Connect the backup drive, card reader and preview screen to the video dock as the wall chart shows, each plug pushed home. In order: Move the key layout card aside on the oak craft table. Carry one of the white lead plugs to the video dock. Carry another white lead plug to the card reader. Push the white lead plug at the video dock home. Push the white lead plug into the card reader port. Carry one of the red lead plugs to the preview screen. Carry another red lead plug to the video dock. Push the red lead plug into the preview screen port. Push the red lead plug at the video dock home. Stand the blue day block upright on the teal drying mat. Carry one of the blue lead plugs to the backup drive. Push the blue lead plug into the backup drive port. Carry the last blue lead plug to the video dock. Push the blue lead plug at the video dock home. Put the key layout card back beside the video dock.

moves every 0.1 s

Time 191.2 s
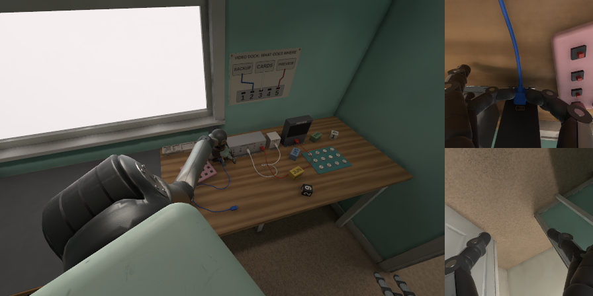C545 R621661252531594516515478596085t500448645i523602629m500550647r477602629e543638186 L499688417502597523402506483013t500517629i523424646m500487631r477424646e469624321 E550544

L499499503
L499499503
L499499503
L499498503
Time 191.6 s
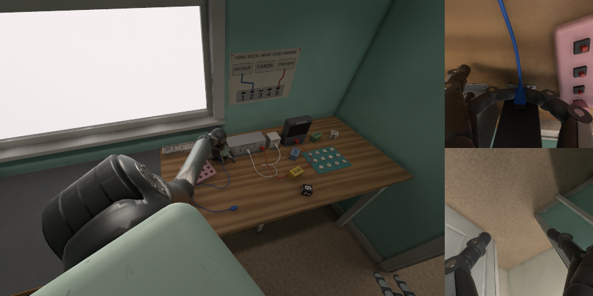C545 R621661252531594516515478596085t500448645i523602629m500550647r477602629e543638186 L499688419502597523402506483013t500517629i523424646m500487631r477424646e469623323 E550544

L499498503
L499498502
L499498503
L499498504t500491495i500499499m500514492r500499499
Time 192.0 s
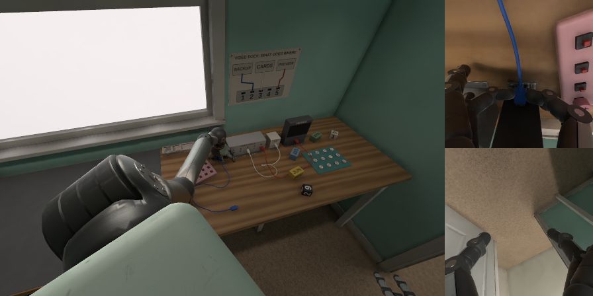C545 R621661252531594516515478596085t500448645i523602629m500550647r477602629e543638187 L498688421502597523402506483013t500518629i523424646m500487631r477424646e469622324 E550544

L500498505t500489493m500517490
L500498505t500488492m500519488
L500498505t500486492m500521487
L500498505t500485491m500523485
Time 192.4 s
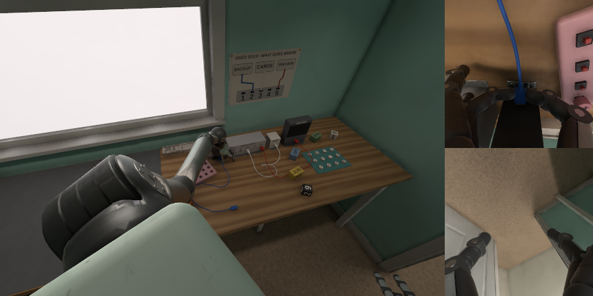C545 R621661252531594516515478596085t500448645i523602629m500550647r477602629e544638187 L498688422501597523402505483012t500518628i523423645m500487630r477423645e469621326 E550544

L500498505t500484490m500524484
L499498506
hold
L500498506
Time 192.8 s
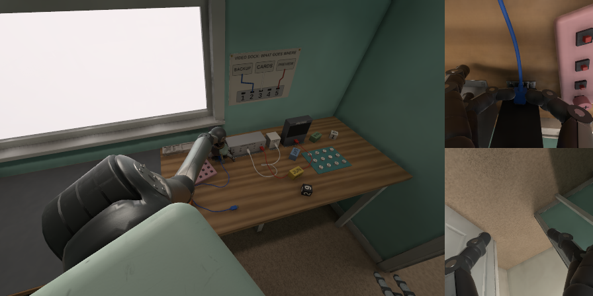C545 R621661252531594516515478596085t500448645i523602629m500550647r477602629e544638187 L498688422501597523402505483012t500518628i523423645m500488630r477423645e469621326 E550544

hold
hold
L501498503t500488493m500519489
L500498501t500496498m500507497
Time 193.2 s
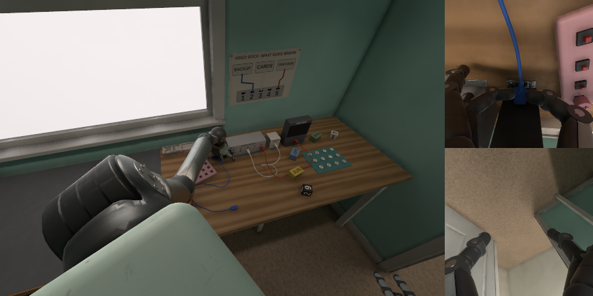C545 R621661252531594516515478596085t500448645i523602629m500550647r477602629e544638187 L498688422501597523402505483012t500518628i523423645m500488630r477423645e469621326 E550544

L500499500t500501500m500501500
L500499499500500500500m500499500
Lt500501500
Lt500501500m500499500
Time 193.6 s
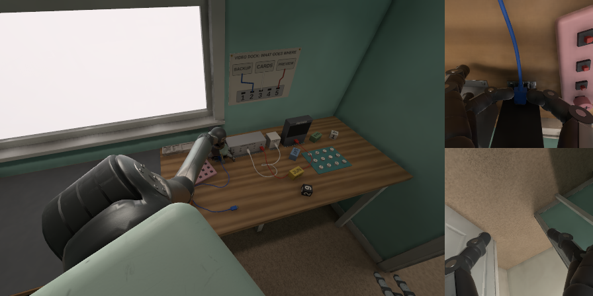C545 R621661252531594516515478596085t500448645i523602629m500550647r477602629e543638186 L498688421501597523402505483016t500519628i523423645m500486631r477423645e469622325 E550544

L500499497500498499500t500503500i500498499m500497500r500498499
L502499494501496499500t500505500m500495499
L503500492502494498500
L502500491502494498500t500502500i500491495r500491495
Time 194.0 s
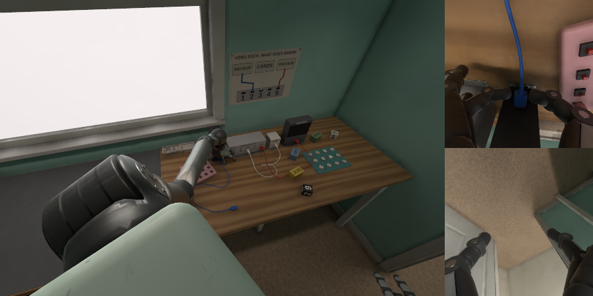C545 R621661252531594516515478596085t500448645i523602629m500550647r477602629e543638186 L499688419502597525403508476024t500523628i523421644m500482630r477421644e469623322 E550544

L502500492502494498500t500499500i500484491m500498500r500484491
L502500494502495499500
Lt500498501i500485490r500485490
Li500490493r500490493
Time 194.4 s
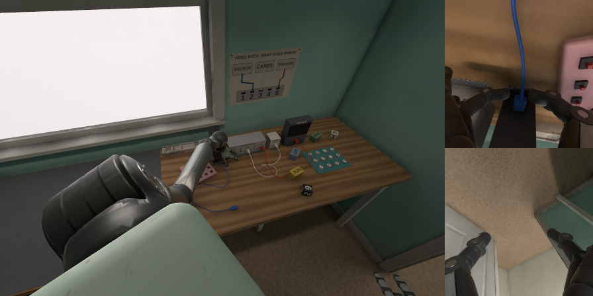C545 R621661252531594516515478596085t500448645i523602629m500550647r477602629e543638186 L500688418501596527405509471024t500522629i523404634m500480630r477404634e468625319 E550544

hold
L500499498i500496497r500496497
Lt500498500m500501500r500498498
L499499498500503499500t500495500i500499499m500505500
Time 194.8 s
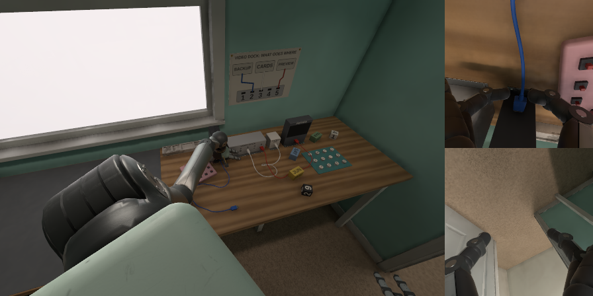C545 R621661252531594516515478596085t500448645i523602629m500550647r477602629e543638186 L500689418502596527404510472022t500521629i523398629m500481630r477398630e468625319 E550544

L498498498499505499500
L498498498499504500500t500496500
Lt500497500m500505500
L500499499t500497500
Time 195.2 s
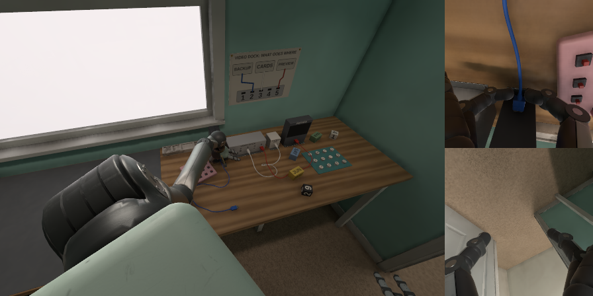C545 R621661252531594516515478596085t500448645i523602629m500550647r477602629e543638186 L499689417503596526403510477012t500516629i523399631m500486630r477400632e468625319 E550544

Lt500497500m500504501
L500499501t500499499m500500501
L499498502t500497498i500500499m500506497r500498498
L500498502501498500500t500499500i500498498m500501500r500497497
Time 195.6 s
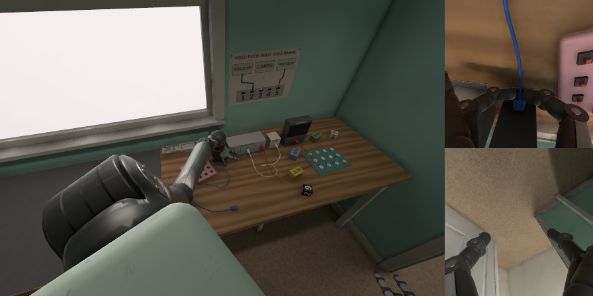C545 R621661252531594516515478596085t500448645i523602629m500550647r477602629e543638186 L499689418503596526403510476008t500514629i523399631m500489631r477401632e468625320 E550544

L501498501501497500500t500499500i500498498m500503499
L501498501501496500500t500496498i500499499m500507497r500499499
L501498502t500498500i500496496m500499500r500496496
L501497504501498500500m500498501r500496496
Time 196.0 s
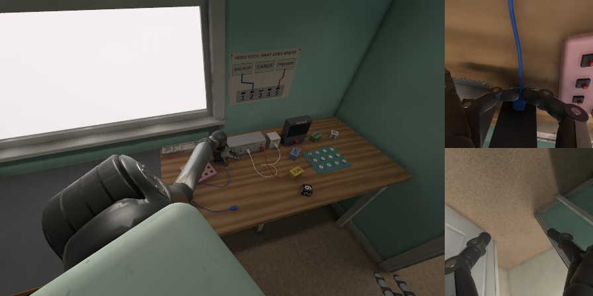C545 R621661252531594516515478596085t500448645i523602629m500550647r477602629e543638187 L500689419502596527404510472003t500513628i523401633m500493629r477402633e468625320 E550544

L501497506i500496496m500496502r500496496
hold
L500496507
L499496506t500498500m500500499
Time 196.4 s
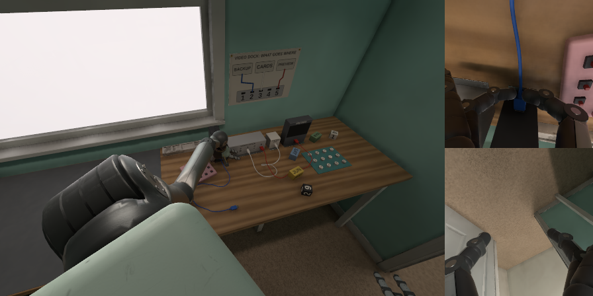C545 R621661252531594516515478596085t500448645i523602629m500550647r477602629e544638187 L500689420501596527405509471007t500513629i523401633m500489631r477402633e468624321 E550544

L497496506t500497500m500501500r500494494
L496496506
hold
L498495507r500496496
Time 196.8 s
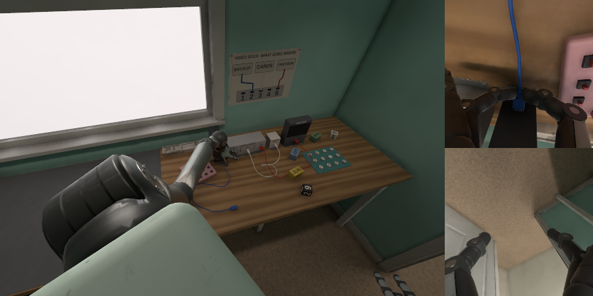C545 R621661252531594516515478596085t500448645i523602629m500550647r477602629e544638187 L499689419501596527405509471005t500512629i523401633m500490631r477401632e468625321 E550544

L499495509
L499495511
L500496510
L500495512
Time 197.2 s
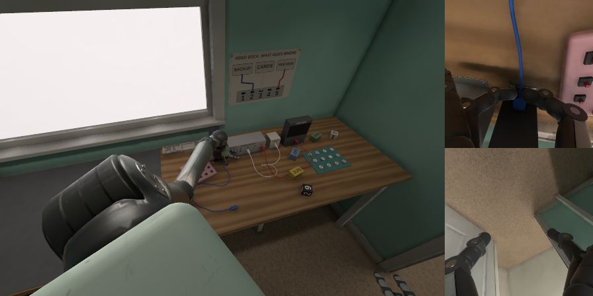C545 R621661253531594516515478596085t500448645i523602629m500550647r477602629e544638188 L500689421501596527405509471006t500513629i523401633m500490631r477402633e469624323 E550544

L500494513m500499500r500496496
Lt500496499
L499495512
L499496509
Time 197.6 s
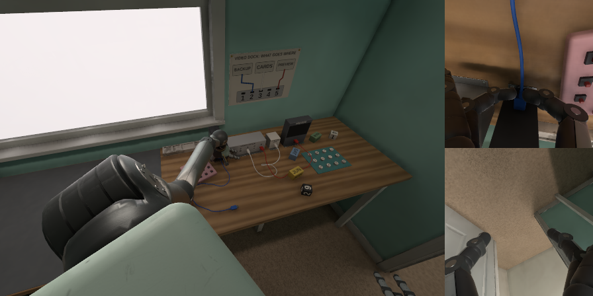C545 R621661253531594516515478596085t500448645i523602629m500550647r477602629e544638188 L500689421501596527405509471007t500514629i523401633m500489631r477402633e469624324 E550544

L499496505t500495499r500496496
L499497502
L499498499t500495499
L500498496
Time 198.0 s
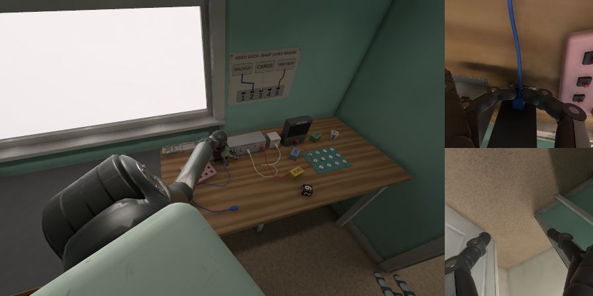C545 R621661252531594516515478596085t500448645i523602629m500550647r477602629e544638187 L499689419501596528405510471004t500511629i523401633m500489631r477402633e468625321 E550544

L501499495t500496499r500496496
L501499495r500494494
Lt500498499
Lt500499499
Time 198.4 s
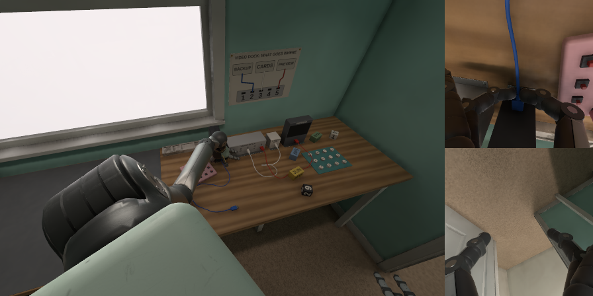C545 R621661252531594516515478596085t500448645i523602629m500550647r477602629e544638186 L500688418502596528405510471003t500510629i523401633m500489631r477401632e468625319 E550544

Lt500500499r500496496
L500499499
L500499500t500501499
L499498502
L499498503t500501500
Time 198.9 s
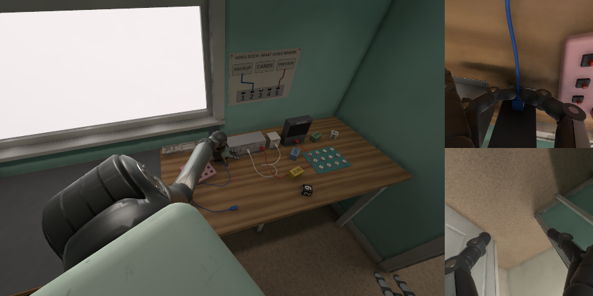C545 R621661252531594516515478596085t500448645i523602629m500550647r477602629e543638186 L499689419502596528405510471004t500511628i523401633m500489631r477402633e468625320 E550544

L499498504t500501500r500496496
L499498505t500501500
L499497507500500500500t500502501
L499496509
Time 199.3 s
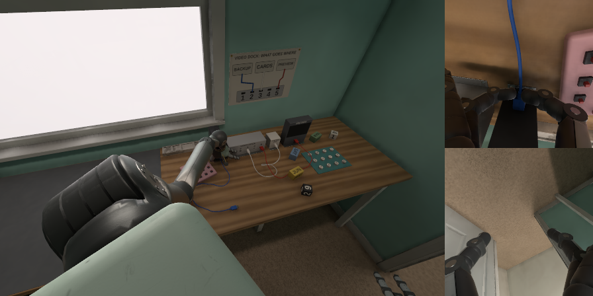C545 R621661252531594516515478596085t500448645i523602629m500550647r477602629e543638187 L499689421501596527405509471006t500513628i523401633m500489631r477402633e468624322 E550544

L499495510r500496496
L499495511
hold
L498496509
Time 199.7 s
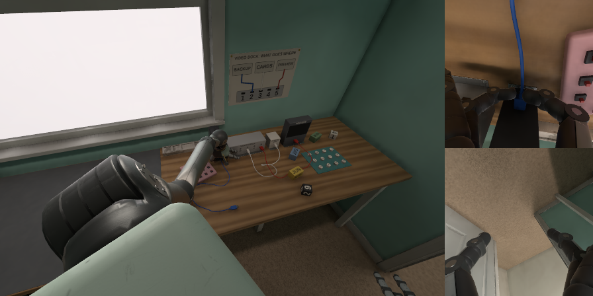C545 R621661253531594516515478596085t500448645i523602629m500550647r477602629e544638188 L499689421501596527405509471007t500514628i523401633m500489631r477402633e469623324 E550544

L498496506t500498502r500496496
L498497502r500494494
L498498498t500497502
L499499496
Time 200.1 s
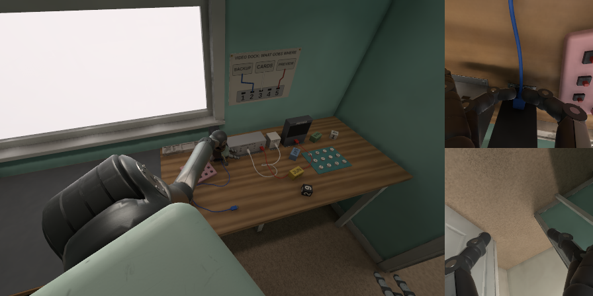C545 R621661252531594516515478596085t500448645i523602629m500550647r477602629e544638187 L499688419501596528405510471006t500512630i523401633m500489631r477401632e468624321 E550544

L500500494r500496496
Lt500499500
hold
hold
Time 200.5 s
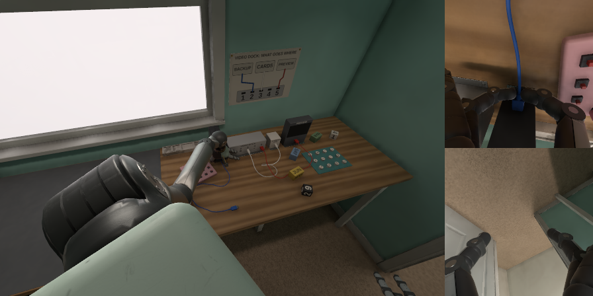C545 R621661252531594516515478596085t500448645i523602629m500550647r477602629e543638186 L499689418502596527405510471005t500512630i523401633m500489631r477402633e468625320 E550544

Lt500499499
Lt500500499r500496496
hold
Lt500503499m500498500
Lt500507499m500494500
Lt500511500m500491500r500496496
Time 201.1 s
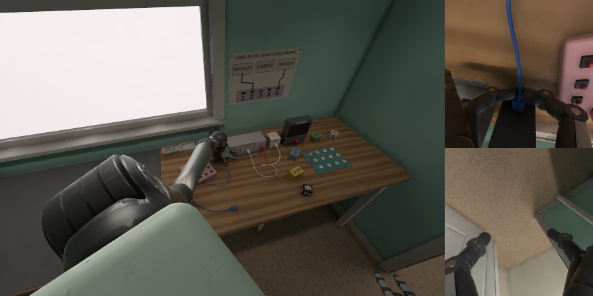C545 R621661252531594516515478596085t500448645i523602629m500550647r477602629e543638186 L499689418502596527405510471011t500515629i523401633m500486631r477402633e468625319 E550544

Lt500511501m500490500
hold
Lt500504500
Lr500496496
hold
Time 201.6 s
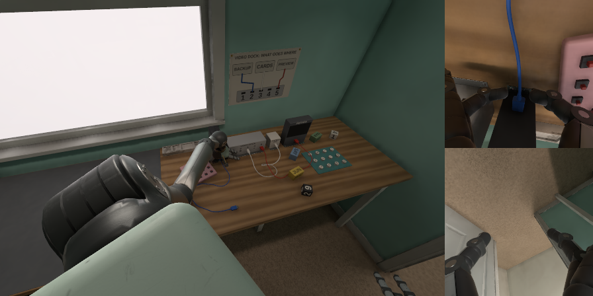C545 R621661252531594516515478596085t500448645i523602629m500550647r477602629e543638186 L499689418502596527405510471028t500523629i523401633m500478631r477402633e468625319 E550544

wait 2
Lr500496496
L500498499
L500495498
L500490497
L502485495500499499500r500496496
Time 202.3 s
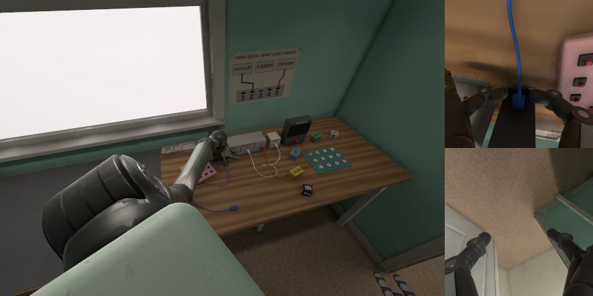C545 R621661252531594516515478596085t500448645i523602629m500550647r477602629e543638186 L500687418502596527405510471029t500524629i523401633m500477631r477403634e468625319 E550544

L504479492500497498500
L506474488500493497500
L510471484499488496500
L515470480498482494500r500496497
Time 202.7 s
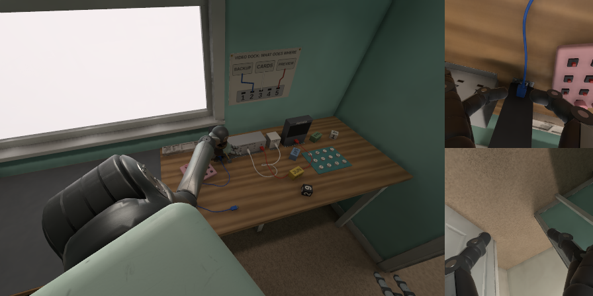C545 R621661252531594516515478596085t500448645i523602629m500550647r477602629e544638186 L502678414503596528408513464029t500524629i523401633m500477631r477403634e473628314 E550544

L518471478498477491500
L520472477498474490500
L521471476497473490500r500496496
L521472476497473490500
